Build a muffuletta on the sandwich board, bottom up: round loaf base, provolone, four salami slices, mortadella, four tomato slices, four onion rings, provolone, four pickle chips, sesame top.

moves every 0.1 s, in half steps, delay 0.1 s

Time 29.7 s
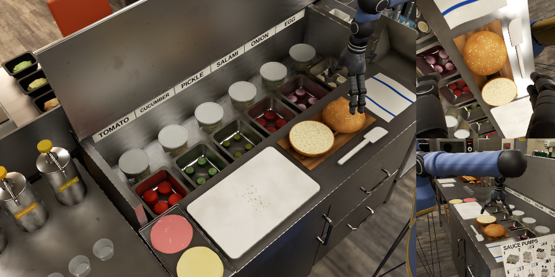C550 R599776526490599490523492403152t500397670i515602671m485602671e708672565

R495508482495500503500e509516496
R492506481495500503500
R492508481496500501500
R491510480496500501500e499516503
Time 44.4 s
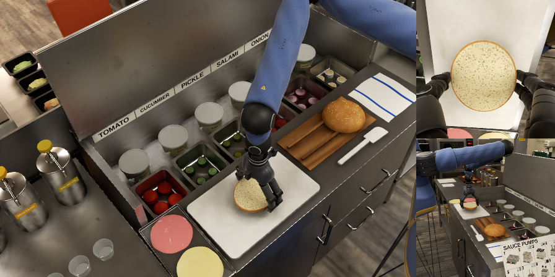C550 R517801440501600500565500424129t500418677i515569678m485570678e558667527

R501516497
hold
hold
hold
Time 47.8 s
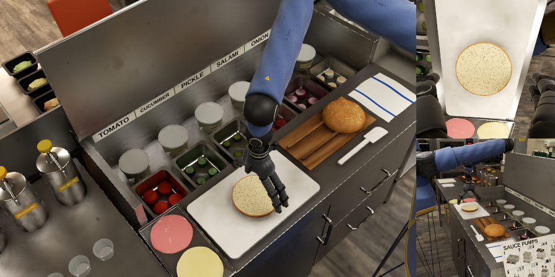C550 R516790439500600499564499423152t500396669i515603670m485603671e560660527

R420494434489518491500t500511505i500490505m500487504e455518453
R421492435487518492500t500509503i500489503m500489502
R422490437488518494500t500507501i500490501m500488500
R423492439487520495500t500504500i500487500m500488500
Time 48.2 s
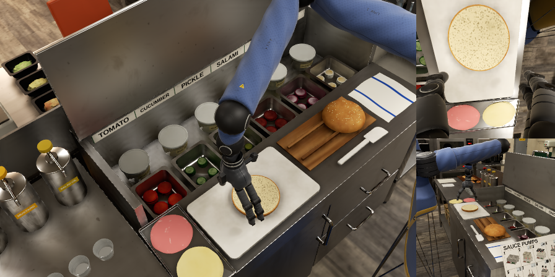C550 R499789425507599490553488416152t500410677i515588678m485585678e550664517

R422494437488520496500t500506500i500489500m500489500
R421494438486518497500t500510500i500488500m500488500e467528460
R421494435486518497500t500510500i500488500m500488500
R426492439486518497500t500509500i500488500m500489500
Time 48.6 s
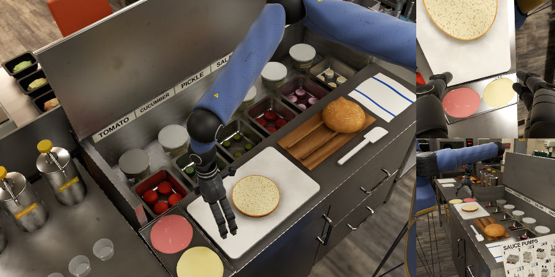C550 R483787411510597480540477411130t500419677i515573678m485570678e542670507

R431494443488518496500t500508500i500488500m500488500
R444494454490514500500t500508500i500488500m500488500
R459494465493510500500t500509499i500488500m500488500
R476496480496506501500t500510499i500488500m500488500
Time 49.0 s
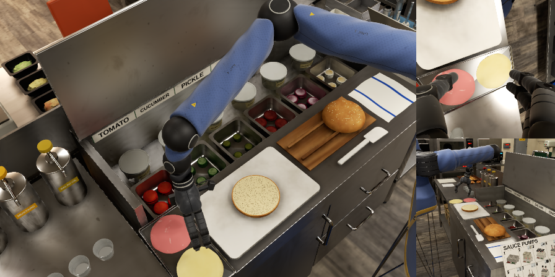C550 R468786399510595470528468409103t500431677i515558678m485555678e536676498

Rt500510500i500488500m500488500
R499498496t500510500i500488500m500488500
Rt500510500i500488500m500488500
R502498496t500510500i500488500m500488500
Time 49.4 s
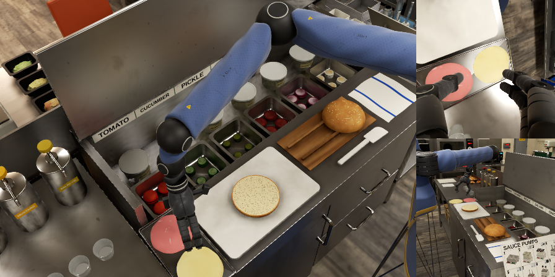C550 R464786396510594468525466409077t500443677i515543678m485541678e535677496

Rt500512500i500488500m500488500
Rt500512500i500488500m500488500
Rt500512500i500488500m500488500
Rt500512500i500489500m500494500
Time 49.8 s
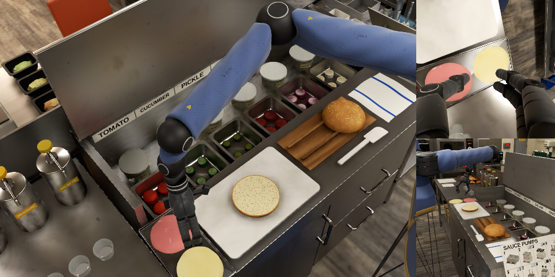C550 R465786396509594468526466409048t500457677i515529678m485526678e535677496

Rt500512500i500494500m500495500
Rt500512500i500496500
Rt500512500
Rt500502499i500497499m500497499
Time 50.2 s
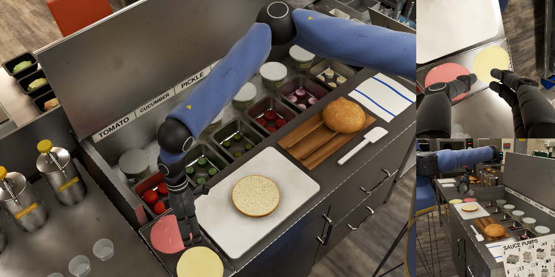C550 R465786396509594468526466409024t500472677i515519678m485518678e535677496

Rt500501500i500499500m500500499
R501512502497502499500t500501500i500499500m500499500
R503532505492502498500t500506499i500498499m500498499e506530515
R504552509486500497500t500508498i500495498m500495499
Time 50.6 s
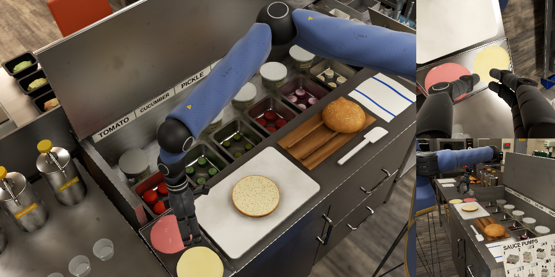C550 R465787396509594467525466409018t500477676i515517678m485517678e536678497

R504562509483500497500t500502500i500501500m500501500
R504562509485500496500i500501500m500501500
R503554505489500498500i500503501m500503501
R503542501m500502501
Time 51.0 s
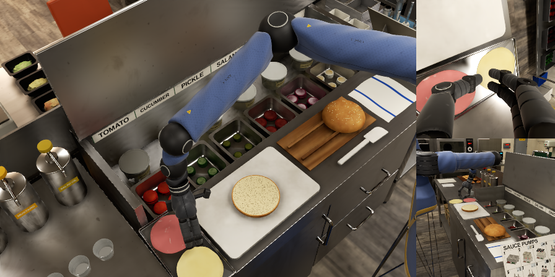C550 R465800399512589457524455414012t500482676i515516677m485516677e538690501

R503530498
R502516499
Rt500499501
Rt500497502
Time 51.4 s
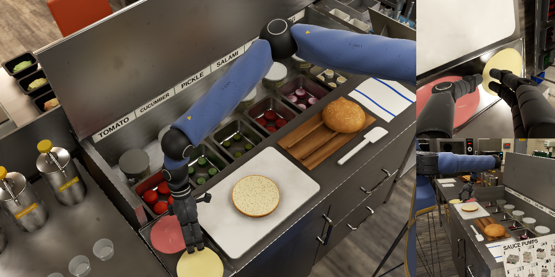C550 R465806399512588455524453415011t500483675i515517678m485517678e538695502

R502502496
Rt500495502
Rt500494503
hold
R503500493t500493503
R504498488t500493503
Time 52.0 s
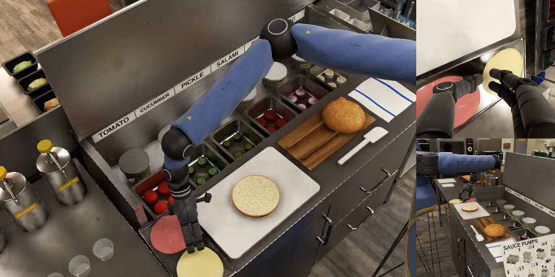C550 R465806399512589455524454415011t500484676i515517678m485517678e538695502

R504498485494500499500t500493503
R504500488488500496500t500493502
R504500495481500494500
R504502495475500493500
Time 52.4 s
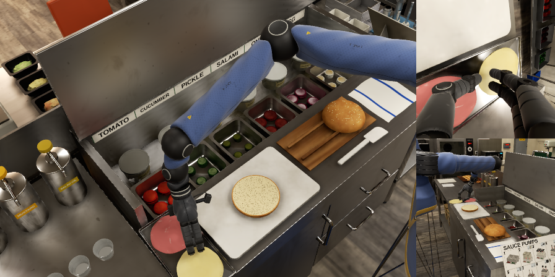C550 R465805397514586450523448417015t500480677i515517678m485517678e539697503

R504502495474500494500
R503500493477500494500t500496501
R504494492483500497500
R505486487491500497500t500497501
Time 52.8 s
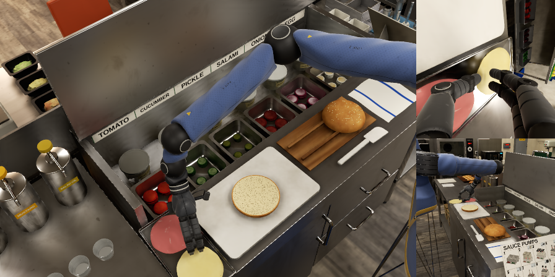C550 R466805397517576437520434427016t500479677i515517678m485517678e542704507

R506478481497500499500t500499501
R506474477504500502500t500501500e491480494
R506476474508500502500t500503500
R508482473511500502500
